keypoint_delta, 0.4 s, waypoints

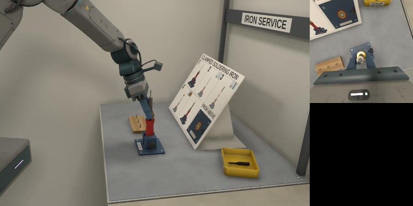R -7 375 950, 38 92 -2, -4 0 -100, 26. Camera 504, 1 33 94, 100 -3 0

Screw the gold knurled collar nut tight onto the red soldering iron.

R521502539475499393445499462
